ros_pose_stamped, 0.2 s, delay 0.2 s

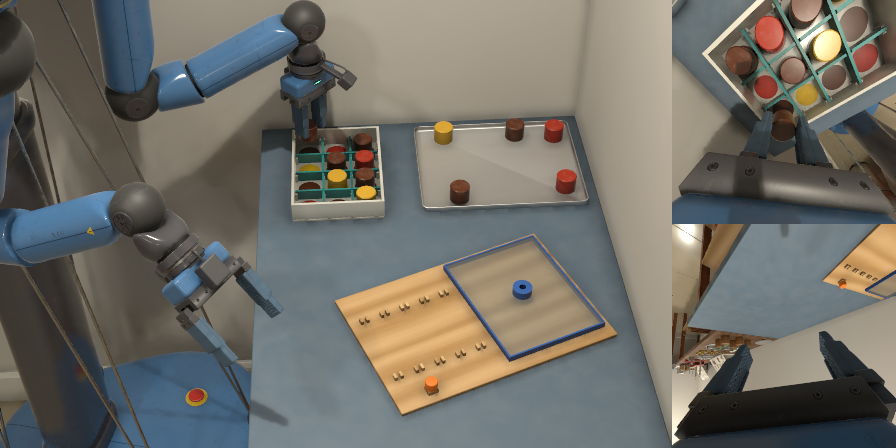R 404 -290 225, 72 -26 -64, 35 94 0, 94. L 319 354 81, 0 0 -100, -51 -86 0, 34. Base. Camera 798 -1248 1358, -20 71 -68, 97 23 -4
right_pose: {position: {x: 0.4044, y: -0.2896, z: 0.2254}, orientation: {x: 0.159, y: 0.892, z: -0.074, w: 0.416}}
right_gripper: {position: 0.0940}
left_pose: {position: {x: 0.3187, y: 0.3537, z: 0.0808}, orientation: {x: 0.964, y: -0.265, z: -0.002, w: 0.002}}
left_gripper: {position: 0.0342}
base: {forward: 0.0000, left: 0.0000, turn_left: 0.000}

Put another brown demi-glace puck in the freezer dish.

right_pose: {position: {x: 0.4048, y: -0.2894, z: 0.2253}, orientation: {x: 0.159, y: 0.892, z: -0.074, w: 0.416}}
left_pose: {position: {x: 0.3188, y: 0.3537, z: 0.0475}, orientation: {x: 0.964, y: -0.265, z: -0.002, w: 0.003}}
left_gripper: {position: 0.0329}
base: {forward: 0.0000, left: -0.0001, turn_left: 0.000}
